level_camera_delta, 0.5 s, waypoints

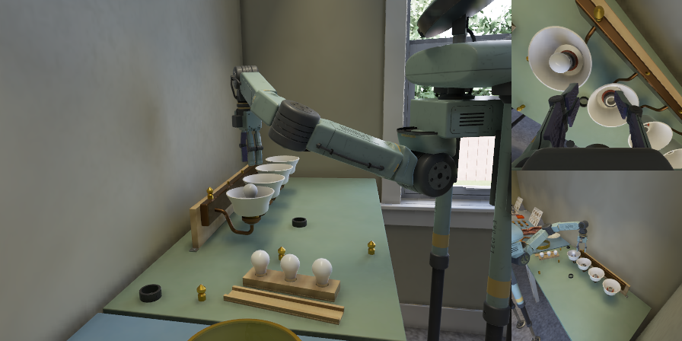R -29 218 1209, 0 100 0, -48 0 88, 60. Base. Camera 454, -1 21 98, 100 5 0

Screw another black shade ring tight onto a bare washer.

R403538328500440499500 B500500500
